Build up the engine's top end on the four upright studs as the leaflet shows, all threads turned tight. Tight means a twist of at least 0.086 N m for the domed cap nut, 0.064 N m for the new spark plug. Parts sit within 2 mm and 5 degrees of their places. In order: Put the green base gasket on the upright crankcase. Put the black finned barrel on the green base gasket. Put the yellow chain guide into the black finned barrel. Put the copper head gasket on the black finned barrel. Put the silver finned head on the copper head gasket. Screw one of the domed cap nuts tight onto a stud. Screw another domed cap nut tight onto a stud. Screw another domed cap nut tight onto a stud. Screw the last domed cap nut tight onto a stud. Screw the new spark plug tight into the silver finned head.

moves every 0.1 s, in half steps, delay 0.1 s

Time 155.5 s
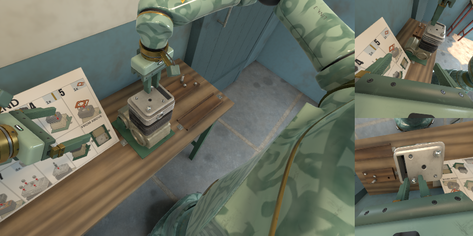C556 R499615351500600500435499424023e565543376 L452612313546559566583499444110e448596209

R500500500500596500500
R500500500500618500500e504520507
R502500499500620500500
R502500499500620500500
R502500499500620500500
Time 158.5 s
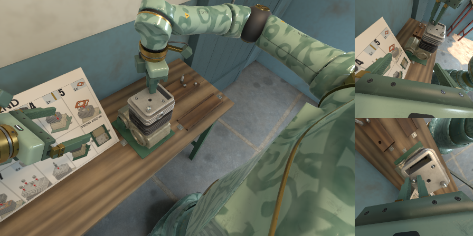C556 R499615351499600500544500410023e566569378 L452612313546559566583499444110e448596209

R500498500500380500500
R500498500500380500500
R500498500500382500500
R500498500500382500500
R502498499500380500500
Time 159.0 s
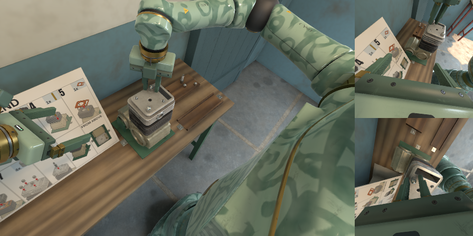C556 R499615352500600500600500497023e566561379 L452612313546559566583499444110e448596209

R502498499500380500500
R502498499500380500500
R500498500500380500500
R500498500501380502500
R502500499499382503500e503490501
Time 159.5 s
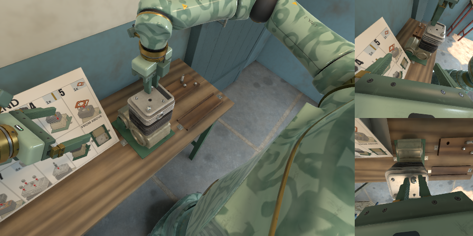C556 R499615351500600500548500588023e566554379 L452612313546559566583499444110e448596209

R502500499500380500500
R502500499500380500500
R500498500500380500500
R502498499500382500500
R500498500500380500500
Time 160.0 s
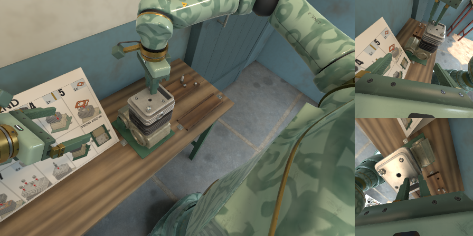C556 R499615351500600500445500583023e566550378 L452612313546559566583499444110e448596209

R500498500500380500500
R500498500500380500500
R502498499500380500500
R502500499500380500500
R502498499500380500500
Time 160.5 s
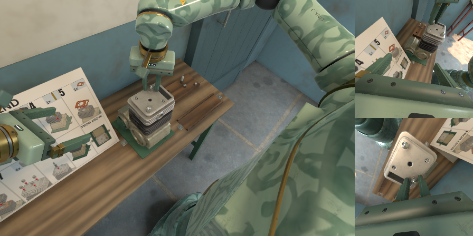C556 R499615351500600500401500489023e565546377 L452612313546559566583499444110e448596209

R500498500500388500500
R500498500500430500500
R500500500500474500500
R502500499500496500500
hold
